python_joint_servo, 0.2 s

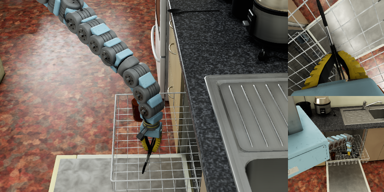R joints 65 22 2 0 1 -22 -117, 335 -597 17, -2 -1 -100, -74 68 1, 9. Torso joints 149. Base. Camera -165 -1561 1109, 35 72 -60, 89 -45 -2
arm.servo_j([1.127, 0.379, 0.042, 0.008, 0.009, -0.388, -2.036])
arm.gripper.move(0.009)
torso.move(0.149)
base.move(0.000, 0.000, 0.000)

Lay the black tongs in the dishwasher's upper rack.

arm.servo_j([1.193, 0.377, 0.002, 0.008, -0.024, -0.384, -2.016])
arm.gripper.move(0.049)
torso.move(0.151)
base.move(0.000, 0.000, -0.001)
